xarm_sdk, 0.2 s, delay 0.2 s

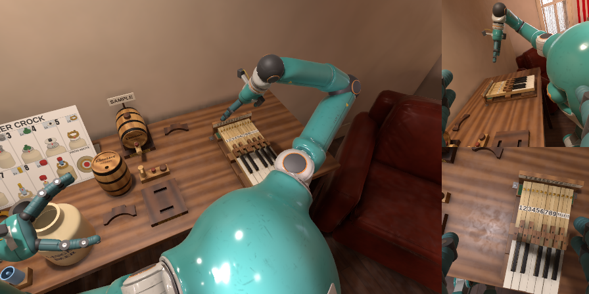R 370 -283 308, 45 -1 -89, -3 -100 0, 124, tips 0 -72 146, 12 70 147, -12 69 147. L 279 273 393, -8 -99 -7, -93 10 -35, 126, tips 0 75 145, 12 -74 147, -12 -74 147. Base. Camera -116 203 893, 51 -42 -75, -64 -77 0
right.set_servo_cartesian([370.2, -283.4, 308.3, -179.9, -26.5, -1.7])
right.set_gripper_position(837)
right.move_thumb(0.0, -71.7, 146.1)
right.move_index(11.5, 69.8, 147.1)
right.move_middle(-11.5, 69.5, 147.3)
left.set_servo_cartesian([279.2, 272.6, 392.8, -101.3, -69.0, -173.9])
left.set_gripper_position(850)
left.move_thumb(0.0, 75.1, 145.4)
left.move_index(11.5, -74.1, 146.5)
left.move_middle(-11.5, -74.1, 146.5)
base.move(0.0, 0.0, 0.0)

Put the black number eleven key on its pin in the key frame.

right.set_servo_cartesian([374.6, -214.6, 363.1, -179.9, -36.1, 6.0])
right.set_gripper_position(850)
right.move_thumb(0.0, -75.1, 145.1)
right.move_index(11.5, 74.3, 146.4)
right.move_middle(-11.5, 73.0, 146.9)
left.set_servo_cartesian([279.0, 272.8, 392.8, -101.2, -69.0, -173.9])
base.move(-0.1, -0.1, 0.0)
